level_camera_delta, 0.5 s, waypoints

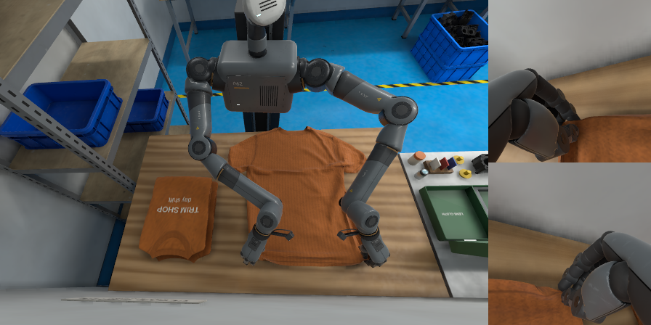R -32 921 91, -5 100 -6, -59 -8 -80, 0, tips 15 45 121, 24 57 124, 6 57 125, -13 50 121. L 380 922 86, 3 100 -5, -57 6 82, 0, tips 18 -47 119, 25 -60 125, 6 -58 124, -13 -53 121. Base. Camera 957, -7 87 48, 100 8 0

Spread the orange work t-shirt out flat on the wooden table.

R499504491500500500500t507530482i498476488m500487494r500500500 L500504490500500500500t504473484i498525489m500512495r500500500 B500500500
